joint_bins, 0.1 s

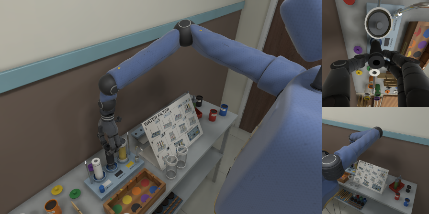R joints 101 5 -113 92 -59 11 -4, 736 187 1032, -1 14 -99, -100 -4 0, 28, tips 0 -26 176, 15 26 177, -15 24 178. Torso joints 845. Base. Camera 51 558 1822, 54 -60 -58, -74 -68 2

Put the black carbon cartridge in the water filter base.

127 128 128 128 128 128 128 23 128 128 128 128 128 128 128 128 128 128 128 128 128
